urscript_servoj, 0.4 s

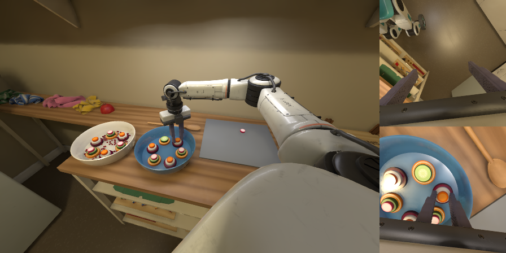R joints 92 52 -98 84 -88 84 46, 519 -335 893, 0 0 -100, -24 -97 0, 31. L joints 13 136 4 92 137 -105 4, 304 447 1235, 0 0 -100, 0 100 0, 128. Torso joints 355. Base. Head -43 38. Camera 133 -59 1337, 58 -54 -61, -68 -73 0
servoj([1.6089, 0.9118, -1.7139, 1.4687, -1.5369, 1.4625, 0.8002]) # right
rq_move(193) # right
servoj([0.2328, 2.3754, 0.0720, 1.6008, 2.3948, -1.8300, 0.0765]) # left
rq_move(0) # left
set_torso([0.355])
set_base([0.000, 0.000, 0.0000])
set_head([-0.7516, 0.6599])

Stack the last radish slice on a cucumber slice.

servoj([1.6554, 0.9273, -1.6909, 1.4794, -1.5163, 1.5246, 0.7948]) # right
servoj([0.2337, 2.3756, 0.0719, 1.6015, 2.3949, -1.8301, 0.0769]) # left
set_base([0.000, 0.000, 0.0001])
set_head([-0.7499, 0.6598])
